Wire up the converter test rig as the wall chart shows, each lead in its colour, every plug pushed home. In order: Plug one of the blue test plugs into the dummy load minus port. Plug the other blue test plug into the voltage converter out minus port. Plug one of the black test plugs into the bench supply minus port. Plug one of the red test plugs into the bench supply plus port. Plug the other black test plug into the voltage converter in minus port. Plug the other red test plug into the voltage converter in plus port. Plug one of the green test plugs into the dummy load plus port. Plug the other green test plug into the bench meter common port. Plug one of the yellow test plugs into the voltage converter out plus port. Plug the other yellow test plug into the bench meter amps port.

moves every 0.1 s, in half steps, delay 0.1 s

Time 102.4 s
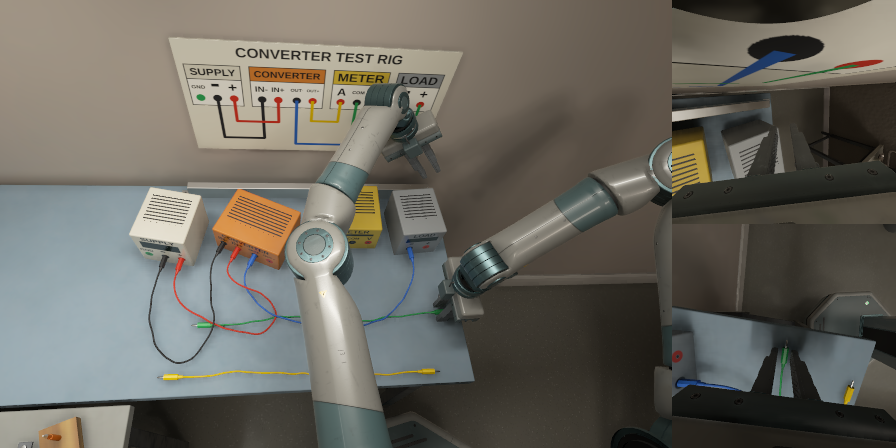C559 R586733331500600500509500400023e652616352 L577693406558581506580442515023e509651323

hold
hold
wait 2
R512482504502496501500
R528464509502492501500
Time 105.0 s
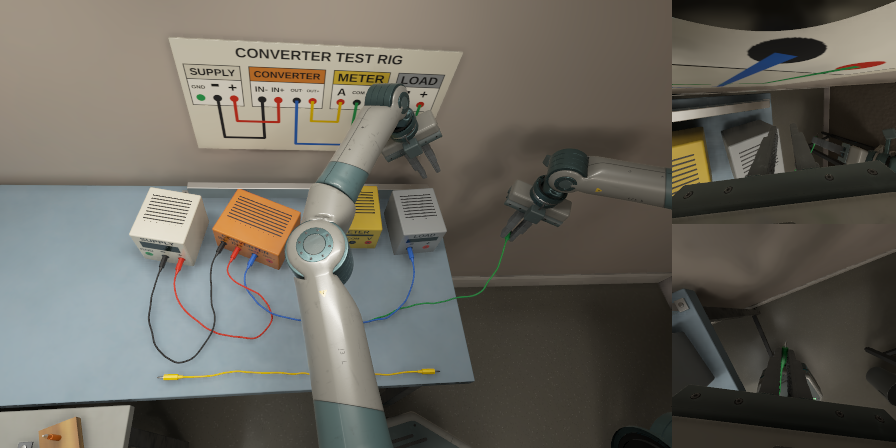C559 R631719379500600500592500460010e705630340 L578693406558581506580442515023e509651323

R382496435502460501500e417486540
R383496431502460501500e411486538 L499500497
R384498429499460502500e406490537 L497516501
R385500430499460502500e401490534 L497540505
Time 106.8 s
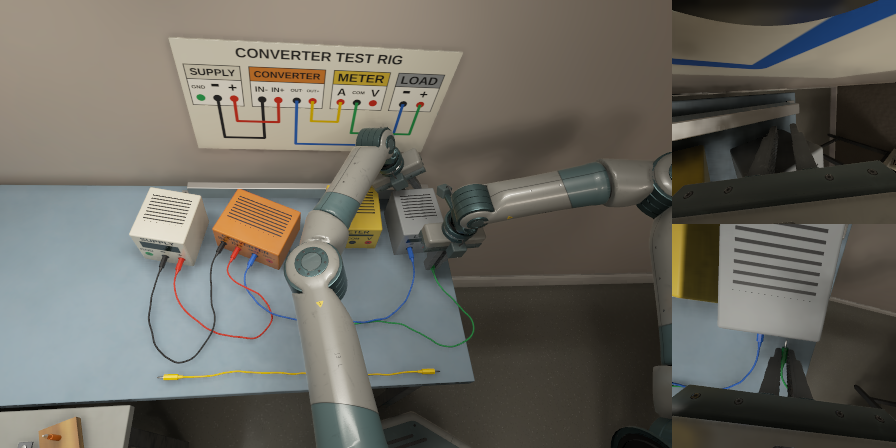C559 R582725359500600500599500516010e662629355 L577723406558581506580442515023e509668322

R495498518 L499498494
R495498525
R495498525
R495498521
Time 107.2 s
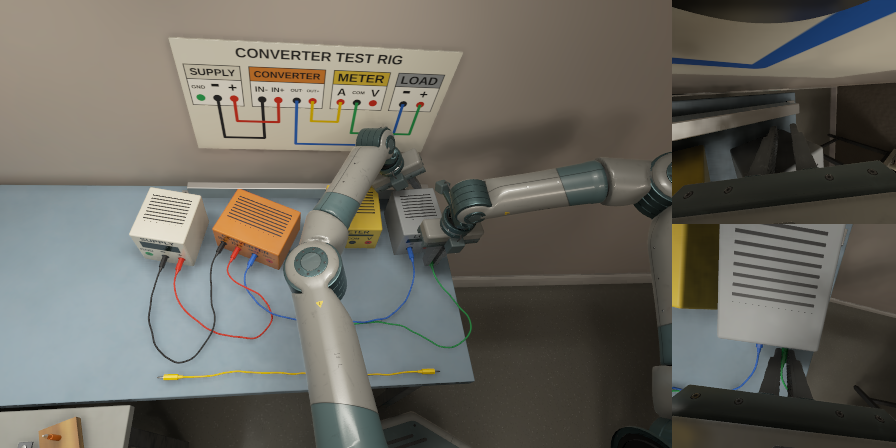C559 R582725362500600500599500516010e662630356 L577723406558581506580442515023e509668322

R495496518 L500498493
R496496519502500501500 L502498490
R497496525504500501500 L503500485497502501500
R497496529509500501500 L506500480496502499500
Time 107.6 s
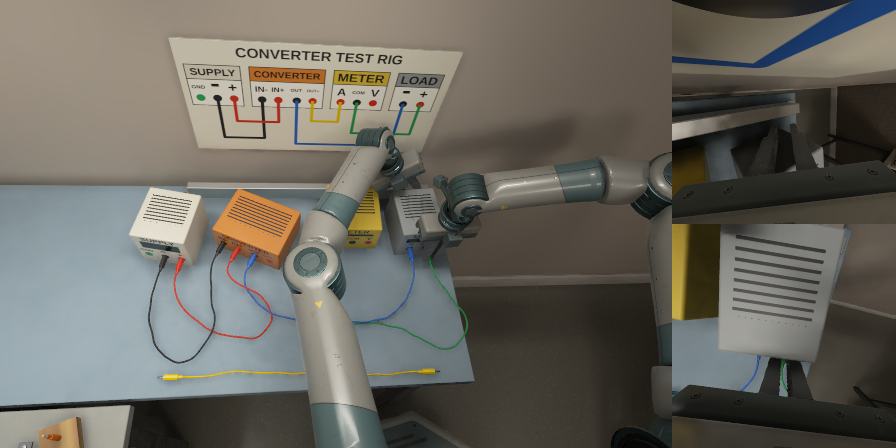C559 R581725365500600500599500516010e661631356 L577723406558581507580442515023e508668322

R496494531 L509500477493504500500
R496494531510502502500 L510502475
hold
hold
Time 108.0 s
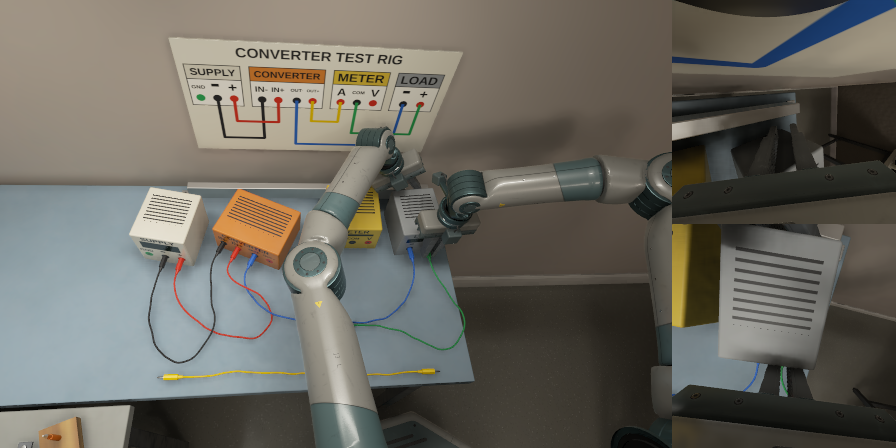C559 R581725367500600500599500516010e661631356 L577723406558582506580442514023e508668322

hold
hold
R496494524 L511502474
R497494525e496496499 L511502474491504499500
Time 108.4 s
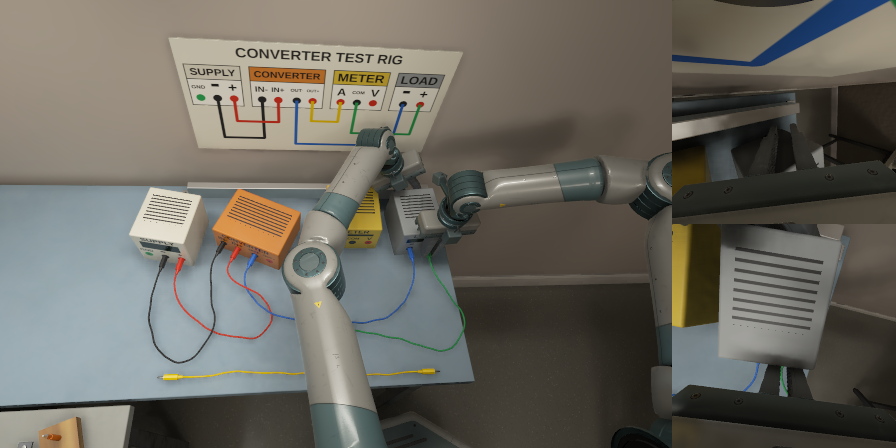C559 R581725367500600500599500516010e661631356 L577723406558582507580442514023e508668321

Re496496499 L512502472
hold
hold
R496494527
hold
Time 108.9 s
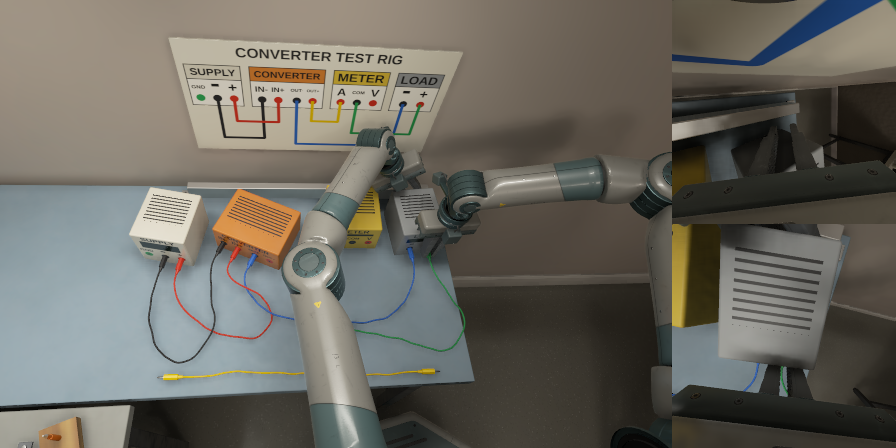C559 R581725367500600500599500516010e661631356 L577722406557582507580442514024e508668321

hold
R498496510506500502500 L505500489494500498500
R501498498502500501500 L501498503496498499500
R501498496500500500500 L499498504
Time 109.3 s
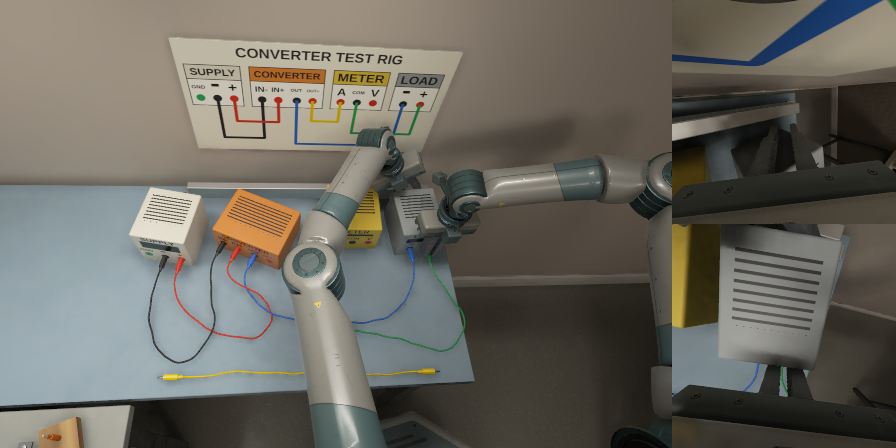C559 R581725367500600500599500516010e661631356 L577722406558582507580442514024e508668321

hold
hold
hold
hold
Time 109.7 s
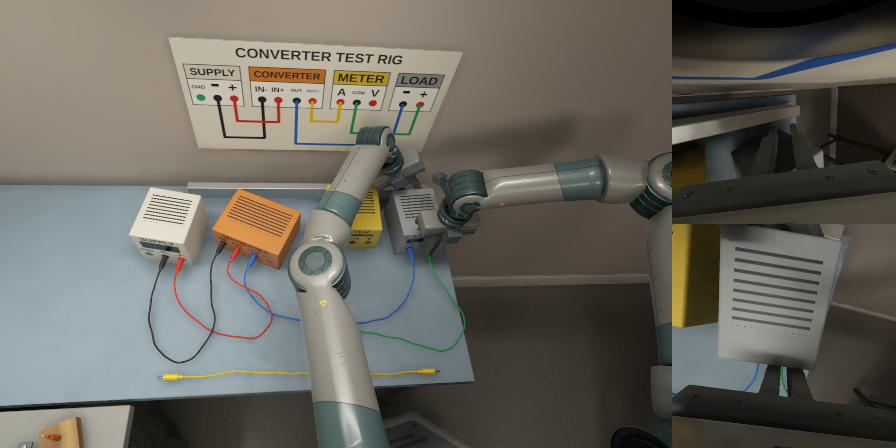C559 R581725367500600500599500516010e661631356 L577723407558582506580442515023e510667322

hold
R501498496500500500513
hold
hold
hold
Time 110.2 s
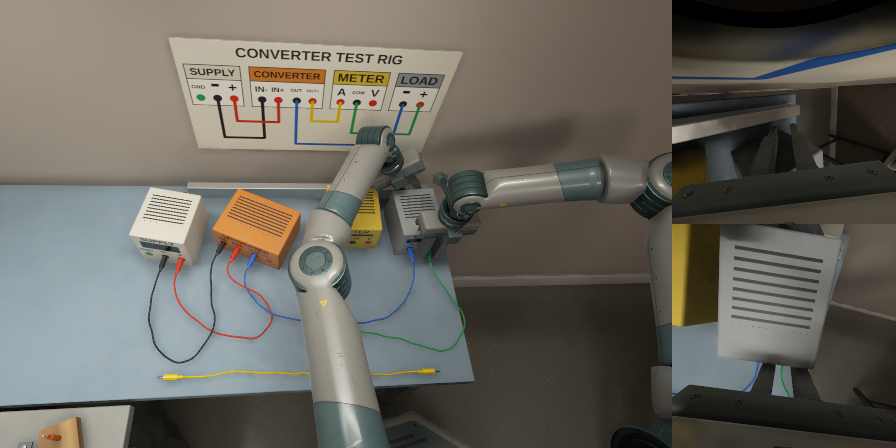C559 R581725366500600500599500516023e661631356 L577722407558582506580442515023e511667322

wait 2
L499494497
L499476497
L499452497
L498416496
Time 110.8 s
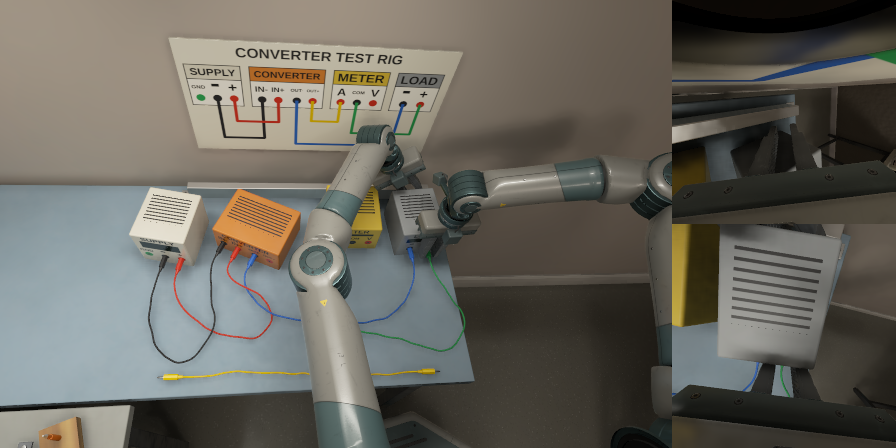C559 R581725367500600500599500516023e661631356 L577721407558582506580442515023e511667322

L497390493e498440503
L493380485e486434500
L485388473e466440493
L475414458500498500500
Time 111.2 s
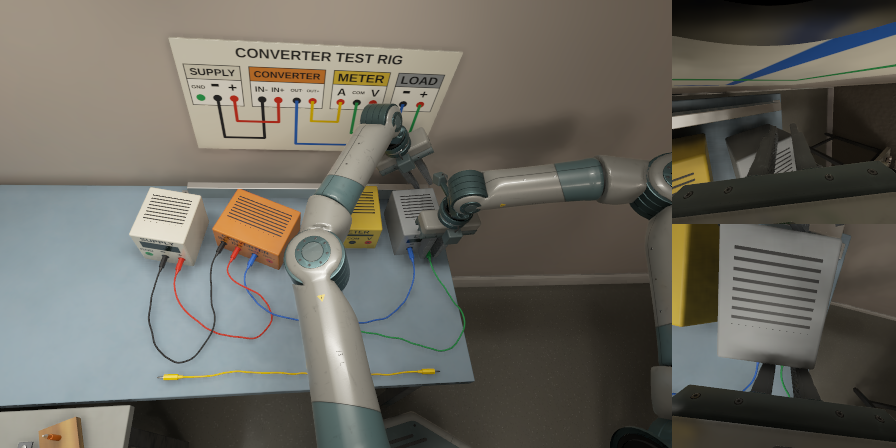C559 R581725366500600500599500516023e661631356 L577704406558582506580442515023e509658323

L467442446501494503500
L458470437498484506500
L451486430498472510500
L448496425495464514500
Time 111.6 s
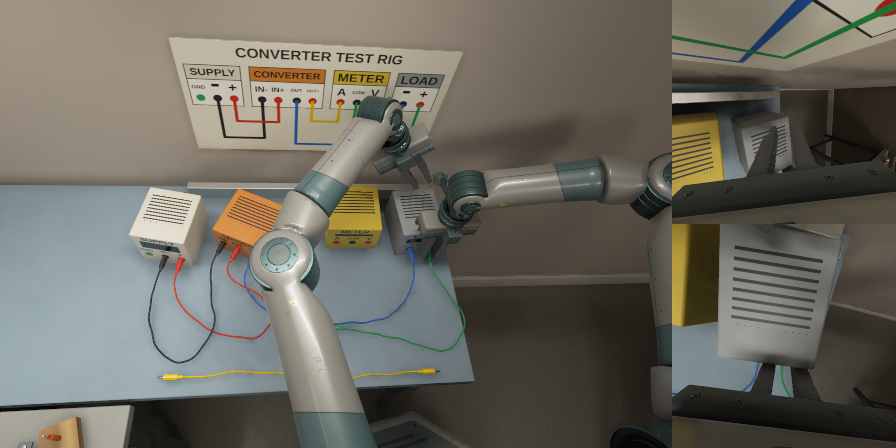C559 R581725366500600500599500516023e661631356 L571694398555583509581444520023e496652319

R499494497 L444500420495460518500
R499478497 L443502417492460519500
R499456497 L442500416492458519500e428458453
R501424498e502458490 L442502416490458518500
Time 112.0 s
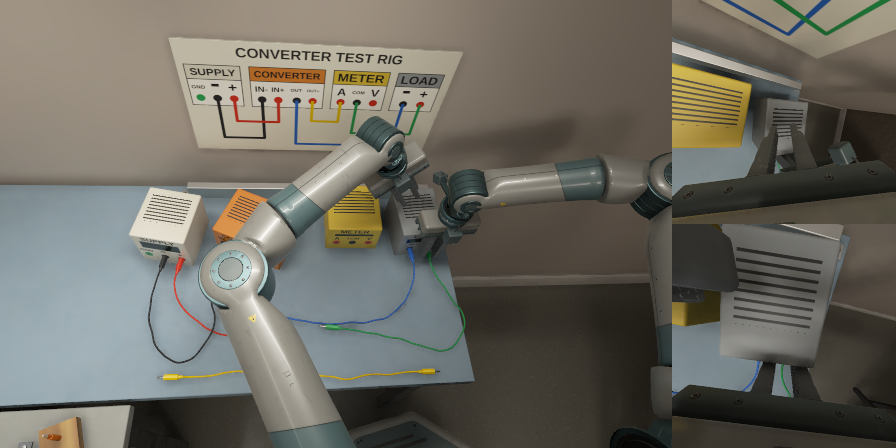C559 R581723366500600500599500516023e661631356 L562694385543588519579453540023e478648310

R500398500e503444485 L442500416489458516500
R495386504 L442500416487458515500
R486388510 L443500414487458515500
R470408523 L443500414487458515500
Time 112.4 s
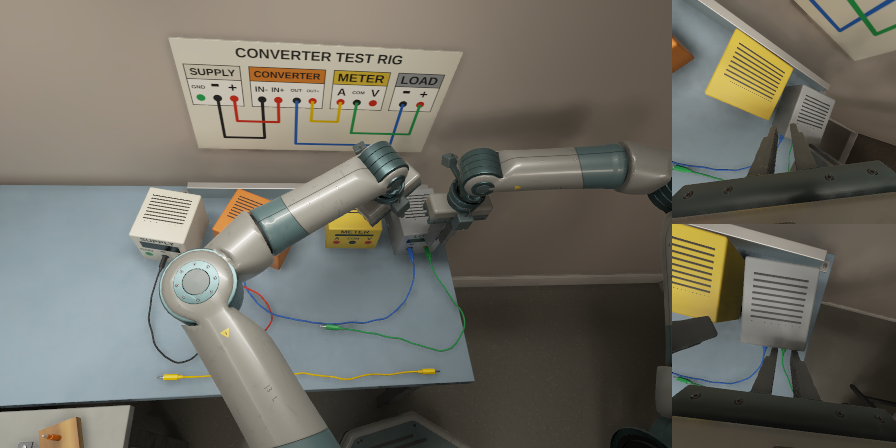C559 R580707367499600500599501516023e663622353 L552695370529593523570464562023e468641302

R453430536501502503500 L443502414485458514500
R431458550500502510500 L441500413484458513500
R416476561501504520500 L442502411482456512500
R406488569502506528500e452528513 L445498411482456512500
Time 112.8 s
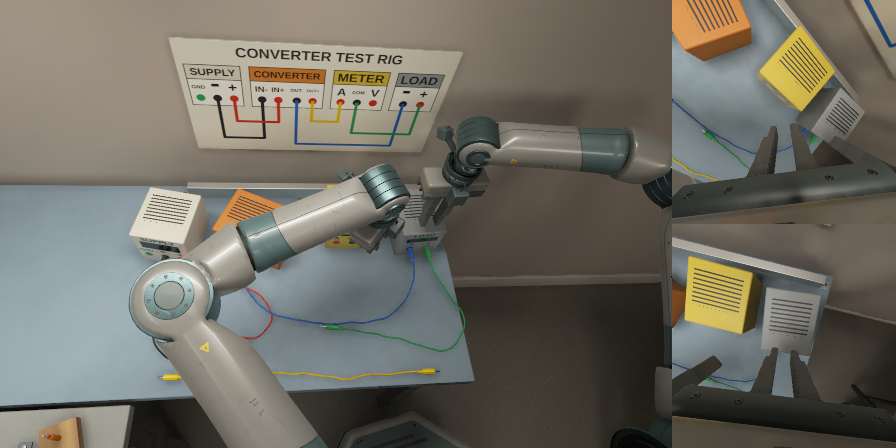C559 R571696374497600500599503515023e657618352 L542695356516597521554474580023e462635296

R401494573503506531500 L445500411482458512500
R398494577504506532500 L446498409482458509500
R396496576504506532500 L446500409480458508500
R396494579506506533500 L446500409481458506500e470484460
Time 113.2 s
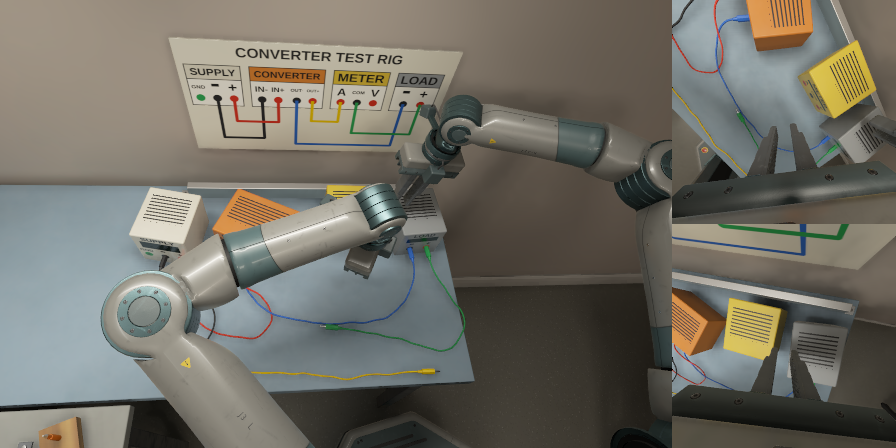C559 R555694386480598501597520512023e649623354 L532695341505599513533486593023e456631289

R398494577506506533500 L448502410479458505500
R400494577506504533500 L455508418482462505500
R407494572504504532500 L461518429485470504500
R422494560505504528500 L468544444491482503500
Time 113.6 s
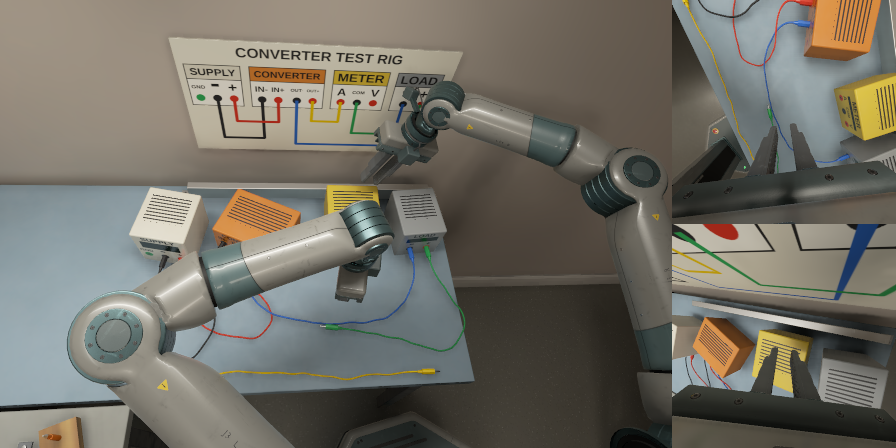C559 R537693399462592503592538510023e639631356 L523696326501600503509496599023e451629282

R443496543505504521500 L476570454494492501500
R470498526 L484596470
R488498511 L494608484
L500598493
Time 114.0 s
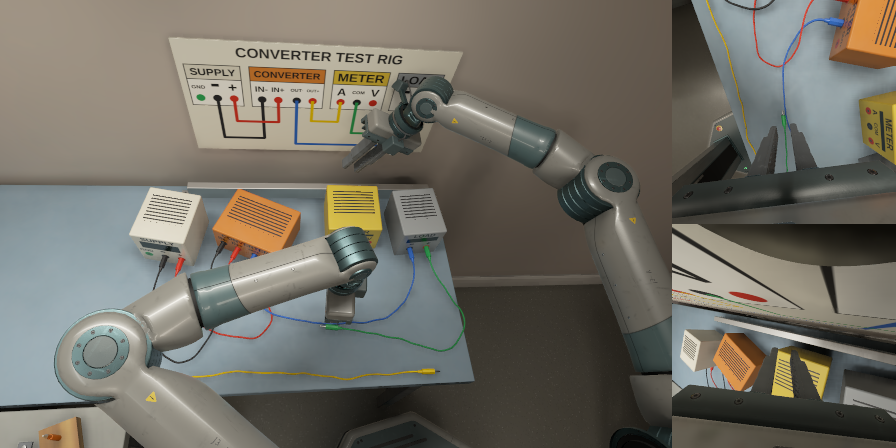C559 R527693407452588505588547509023e632636356 L519709319500600500504500600023e446635278

L504574498e499542509
L503542499e501520506
hold
R502496497
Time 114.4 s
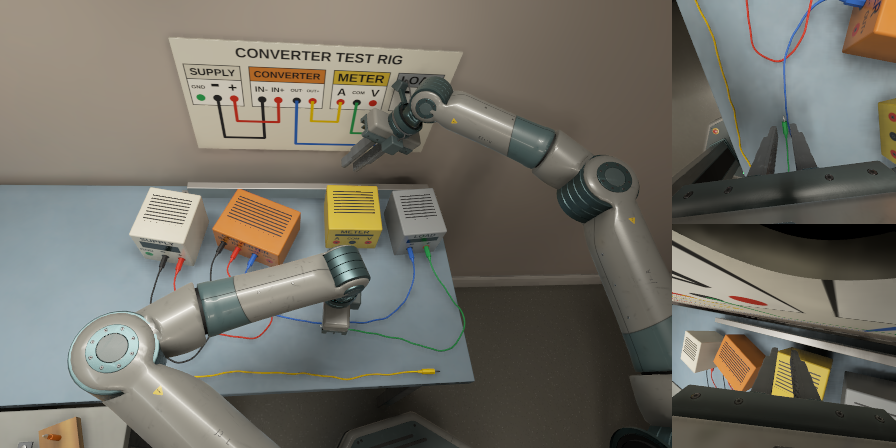C559 R527693407452587506587548509023e631637356 L519721319500600500504500600023e445643279

hold
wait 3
R504498498 L504498501
hold
L504498501
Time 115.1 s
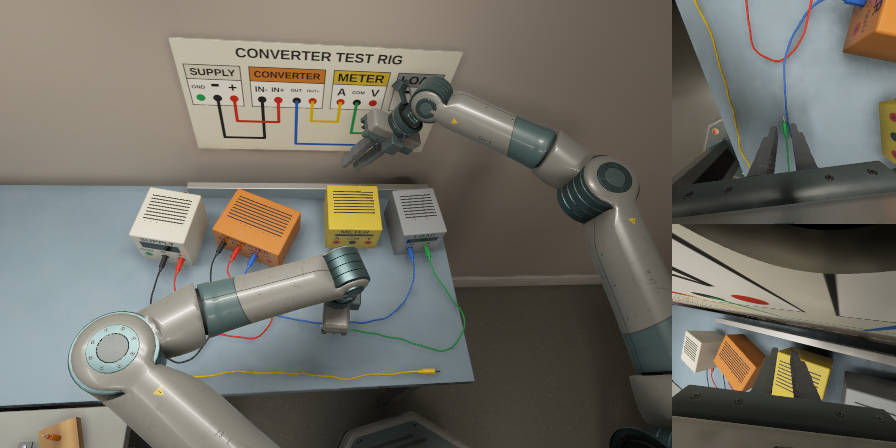C559 R527693407452587506587548509023e631637356 L519721319500600500504500600023e445643279

R504498498
hold
hold
L508508498500502500500
L513522499
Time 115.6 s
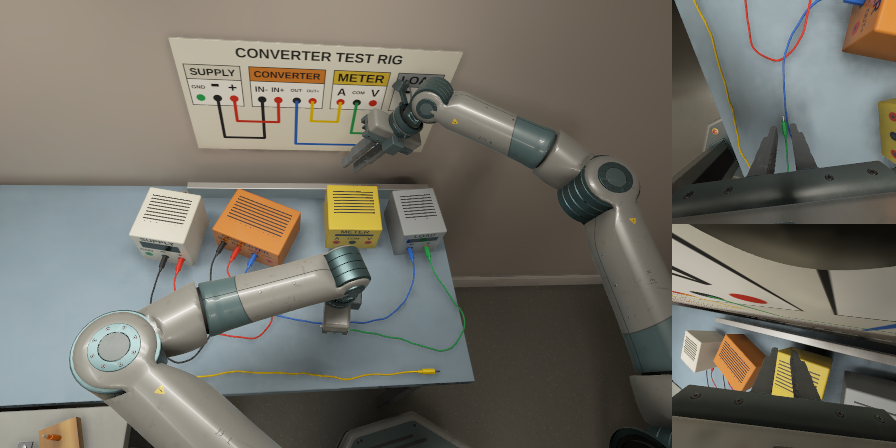C559 R527693407452587506587548509023e632637356 L519721319500600500504500600023e446643279

L518538498500504500500
L516548499500504500500
L511546498500504500500
L507536497
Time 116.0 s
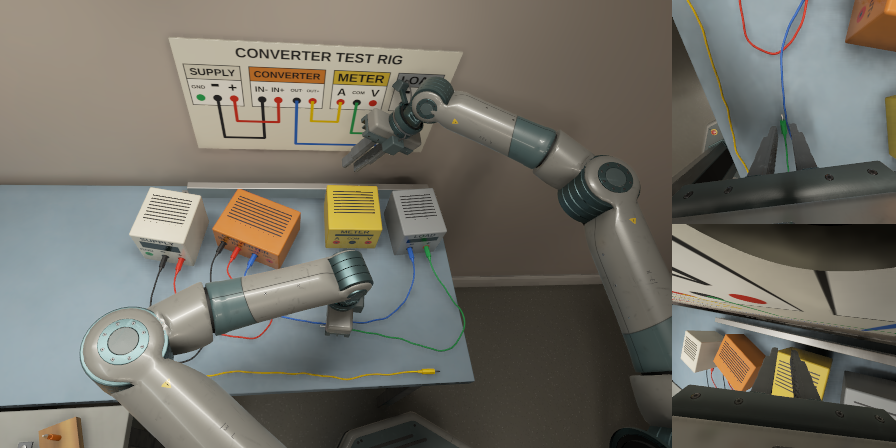C559 R527693407452587506587548509023e632637356 L522727319500600500506500600023e447646281

L504522498
hold
hold
hold
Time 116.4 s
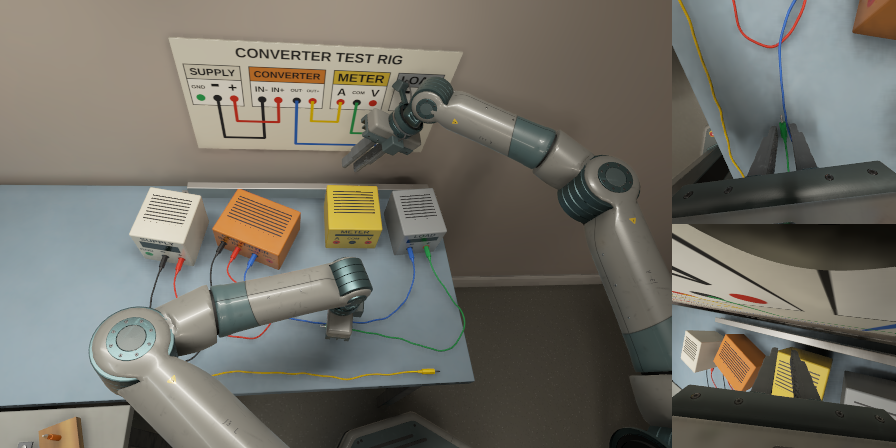C559 R527693407452587506587548509023e632637356 L522732319500600500507500600023e447650282

hold
L503500499500500500477
hold
hold
L502500497
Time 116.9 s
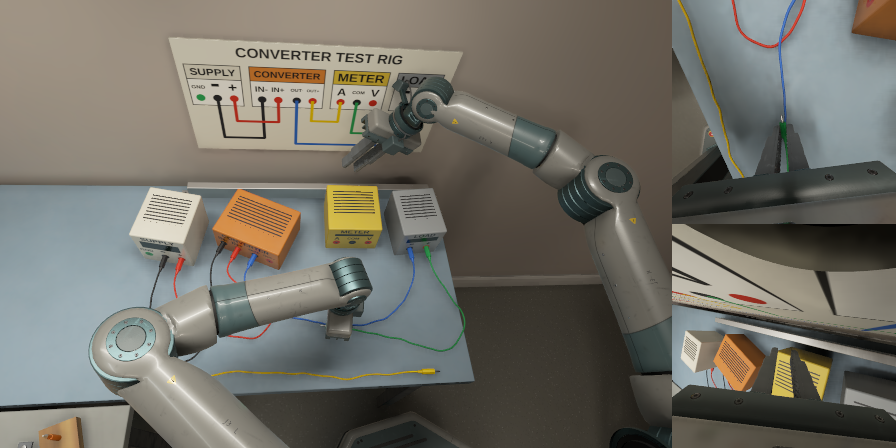C559 R527693407452587506587548509023e632637356 L522732319500600500507500600011e447650282

hold
hold
L502484504500504500500
L504464508500510500500
L507442515500522500500
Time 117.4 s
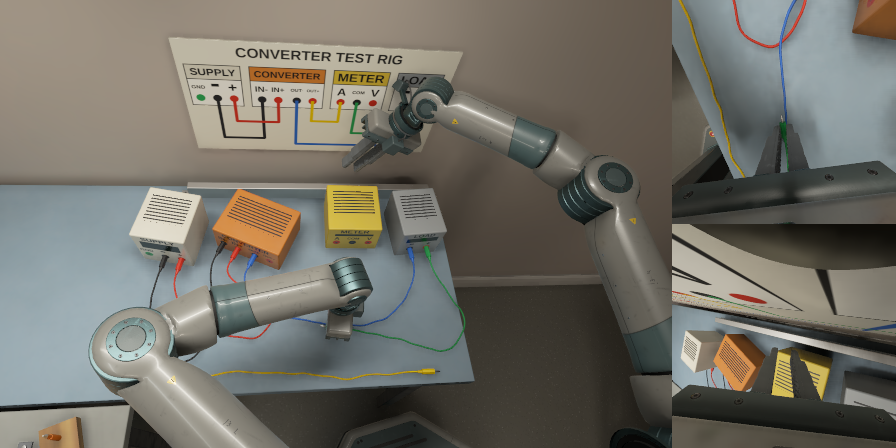C559 R527693407452587506587548509023e632637356 L522731319500600500507500600010e447649282

L509428516500534500500
L509422516500542500500
L509420516500546500500e511450505
L509420516500548500500e513452506
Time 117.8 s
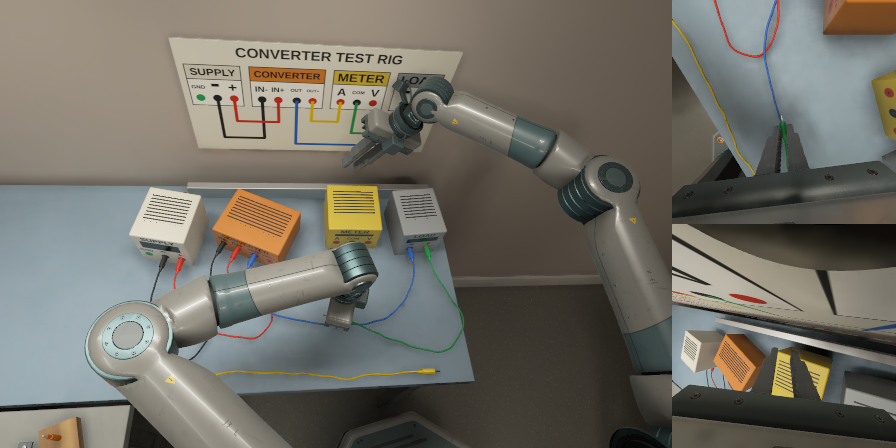C559 R527693407452587506587548509023e632637356 L523721322500600500524500597010e448644283

L507418517500548500500
L510420521500548500500
L512426528500548500500
L516434540500548500500
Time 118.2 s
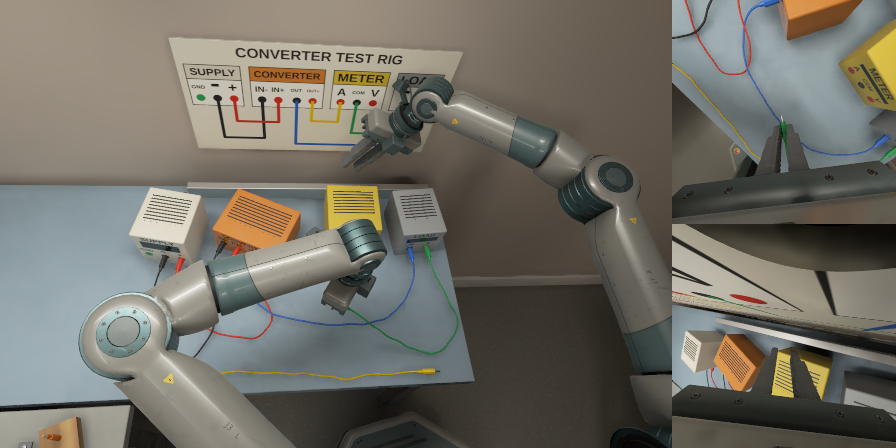C559 R527693407452587506587548509023e632637356 L524707325501600500550500586010e450635284

L521446551499548502500
L524464563502548501500
L527480570502546501500
L528498573502546501500
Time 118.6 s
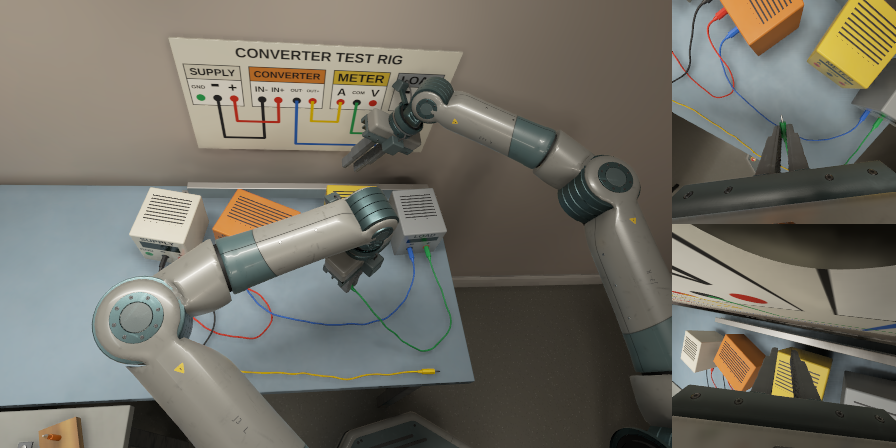C559 R527693407452587506587548509023e632637356 L527698333500600499573500569010e455631288

L526512571502548501500
L522528566502548501500
R503498499 L518544559503548499500e533534537
R501506506499498504500 L513558548501546498500e526536530
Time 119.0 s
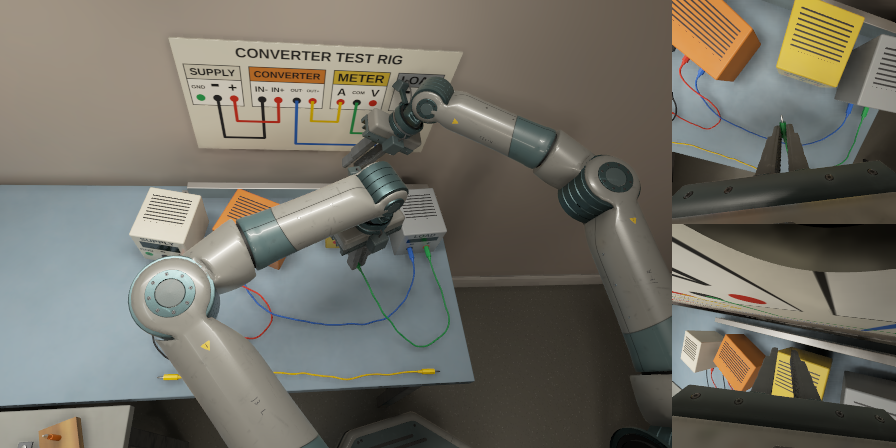C559 R527693407452587506587548509023e632637356 L531699346500600499589500545010e463634296

R499520512500498510500 L508566537501546498500e521544526
R499548509499498516500 L505566528502544501500e515546520
R499572502500498522500 L504564522502540501500e511544515
R499586494 L505562521502530501500
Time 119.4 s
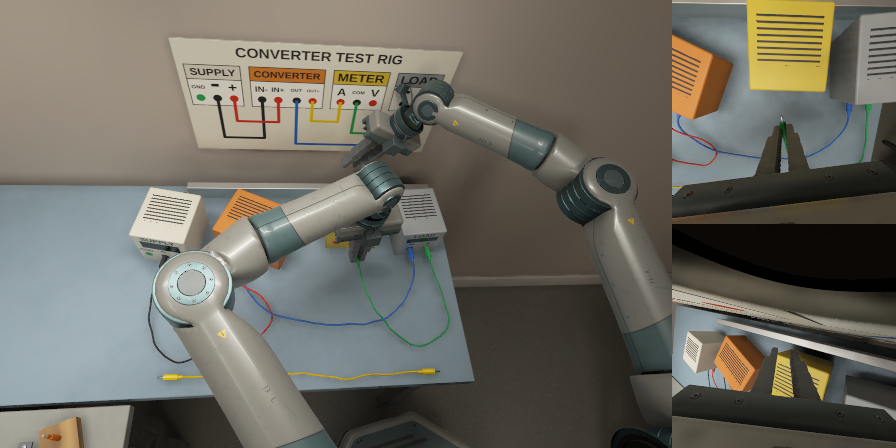C559 R527696409448585505585551510023e633640357 L533710354500600499598500520010e466640301

R500582493500498510500e514558505 L504558519
R498564489 L503552517
R500546486 L501546513500502500500
L502530508
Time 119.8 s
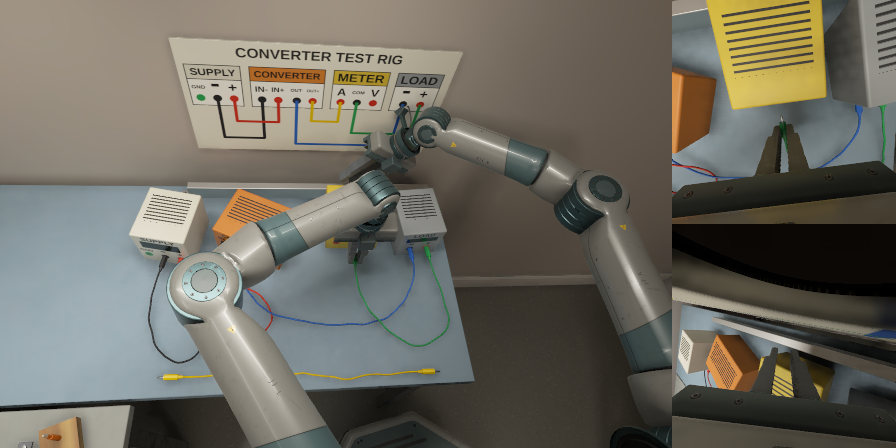C559 R527711408442581504581558511023e638650358 L533720357500600500600500506010e468647303

R503508492 L502514504
hold
hold
hold
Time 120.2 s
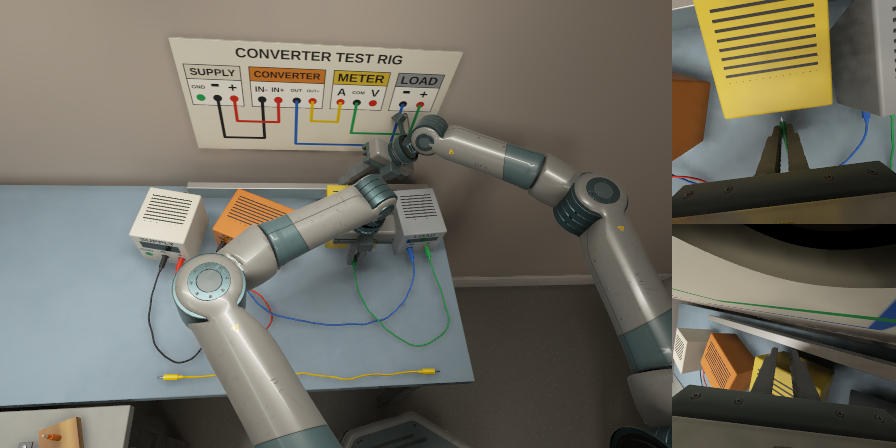C559 R527714407442581505581558511023e638651358 L534724359500600500600500506010e469649304

hold
hold
L499498497
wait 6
L500496510503500499500
R502498494 L501496523
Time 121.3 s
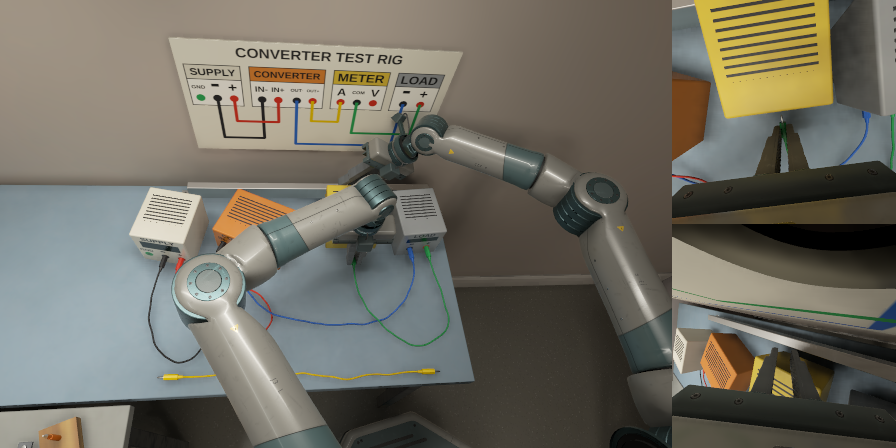C559 R527714407442581505581558511023e638651358 L533724359500600500600500506010e469649304

L502496528
R501500491 L501496527
R501502488 L499496526503500499500
R500504486497500501500 L498496528504500501500
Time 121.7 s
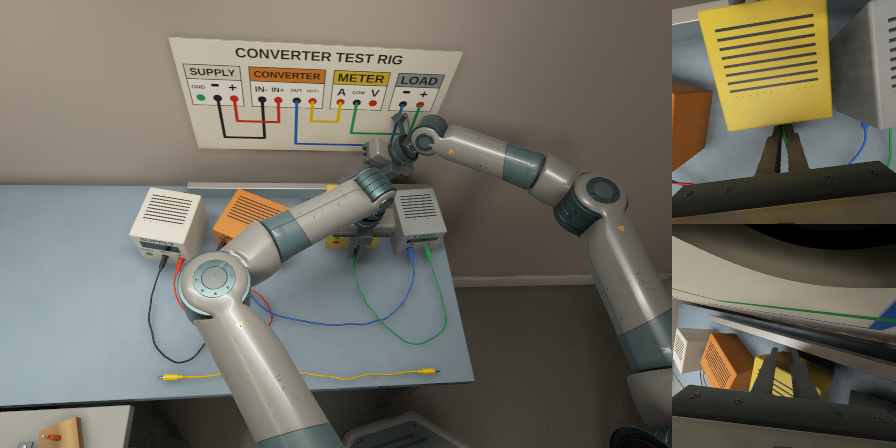C559 R527714407442581505581558511023e638651358 L533724363500600500600500506010e471649305

R499508477 L499494533509500501500
R496512471496498499500 L499490533512500501500
L499490529
R493514471
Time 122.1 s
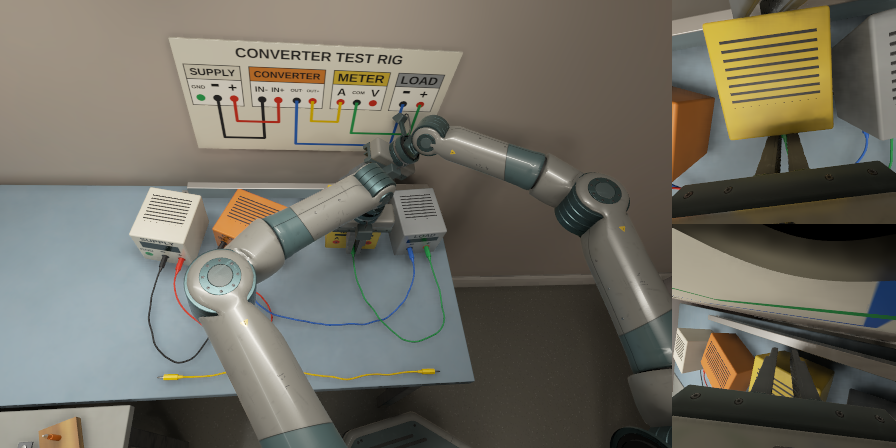C559 R527714407441581504581558511023e639651359 L533724366500600501600500506010e472650306

R493514471
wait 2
R493516468 L500490522512500501500
L498490523513502499500
R492518465
hold
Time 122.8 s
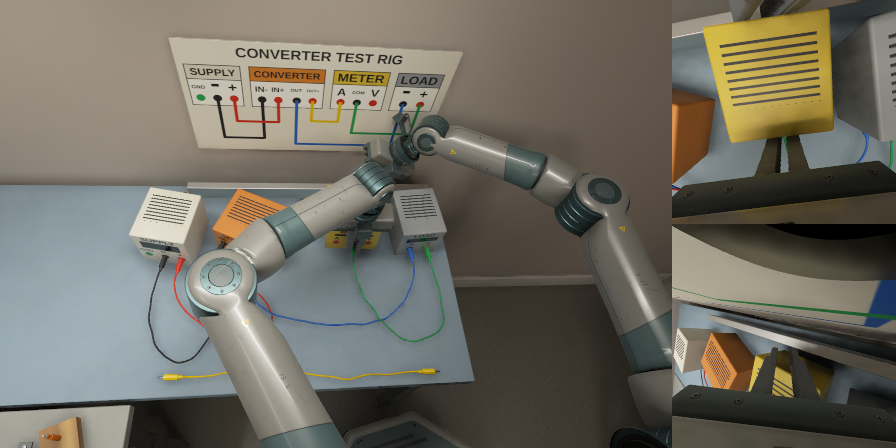C559 R527713407441581504581558511023e639652359 L533724367500600501600500505010e473650307

hold
hold
R495510487 L500492510506498499500
R496504502500500500500 L502494497500496500500
R497500505 L502494494
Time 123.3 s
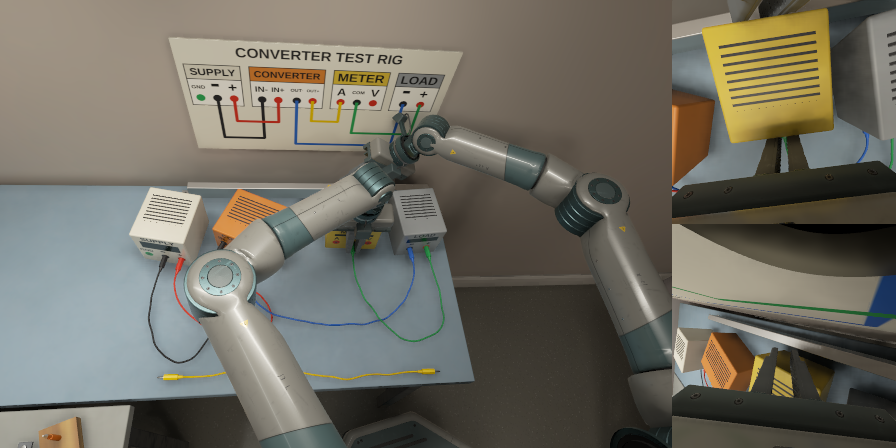C559 R527714407441581504581558510023e639652359 L533724367500600501600500504010e472650306

R499496504
hold
L502494494
hold
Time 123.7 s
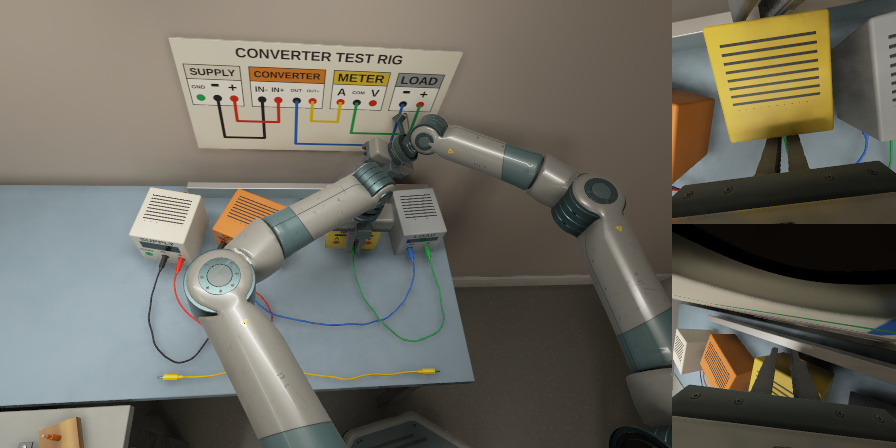C559 R527714408441581504581558511023e638652358 L533724366500600501600500506010e472650306

hold
hold
L502494497500500500513
hold
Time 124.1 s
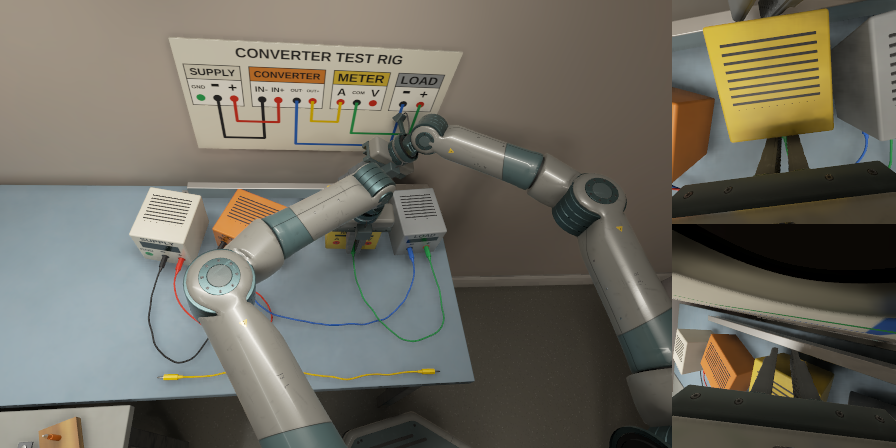C559 R527714408441581504581558511023e638652358 L533724366500600501600500506011e472650306

hold
L499500497
hold
hold
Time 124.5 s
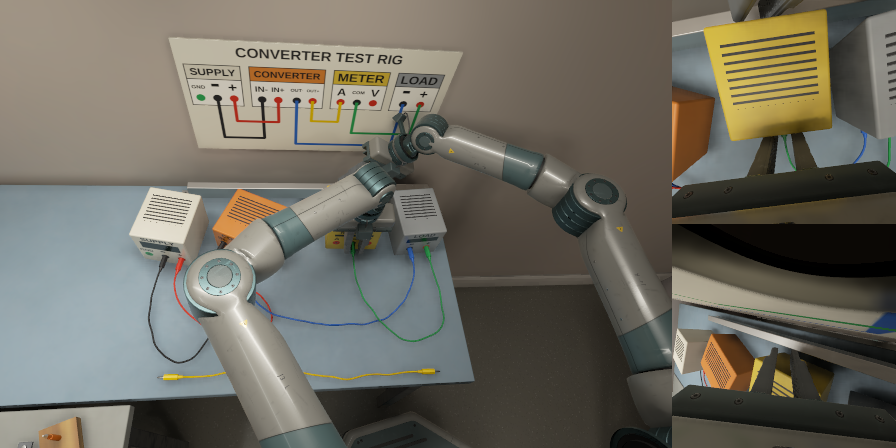C559 R527714408441581504581558511023e638652358 L533724366500600501600500506023e472650306

L503490495500502500500
L507472490500504500500e503484502
L511450484500514500500e499468497
L515432474500526500500
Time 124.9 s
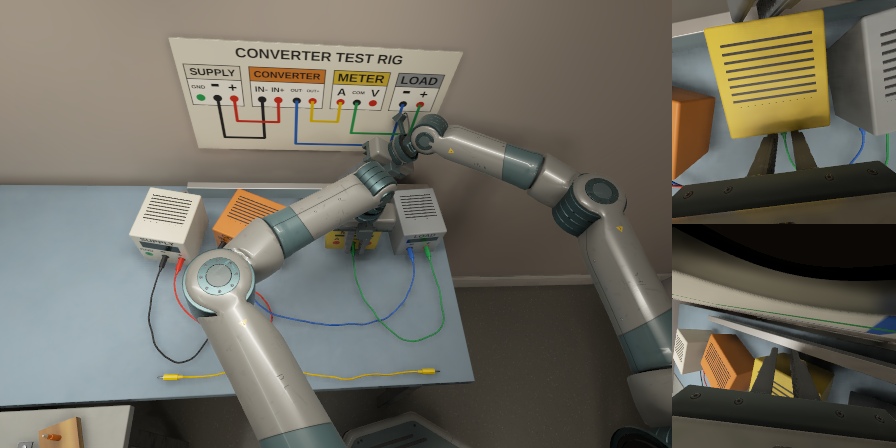C559 R527714408441581504581558511023e638652358 L534722365500600500600500504023e472649306

R502488497 L522422464500536500500
R501466498 L528416456500542500500
R498438496 L535418446500546500500
R493414493 L539426437500548500500
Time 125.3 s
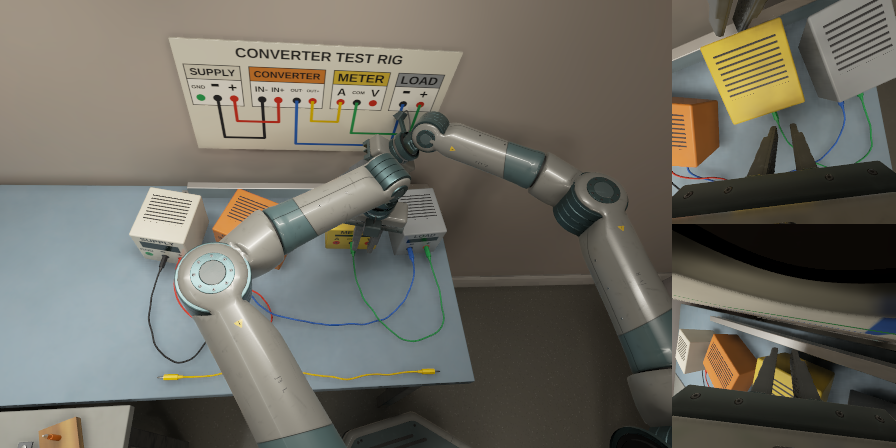C559 R527711408441581504581558511023e638651358 L537709360500600501599500484023e472642305

R480406486 L543438430499546502500
R464416478500502500500 L548448424499546502500
R445440467497510498500 L550460420499546502500e510474502
R429464458493522493500 L555470417498546499500e512478504
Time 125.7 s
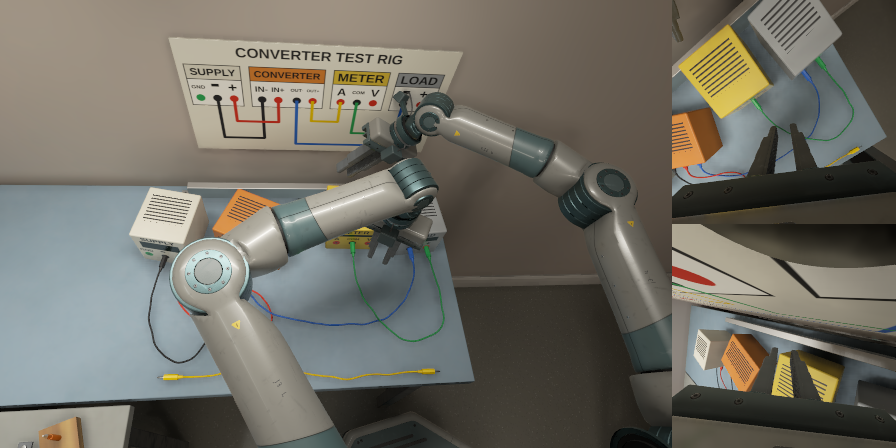C559 R523697406441581505581558510023e636643358 L545698348500600501590501457023e472636304

R415480454490532490500 L554480416498546499500
R407490448488538489500 L556490412498546499500
R404494446487540491500 L556496412500546500500
R408496446486540493500e386470460 L558498413500546500500
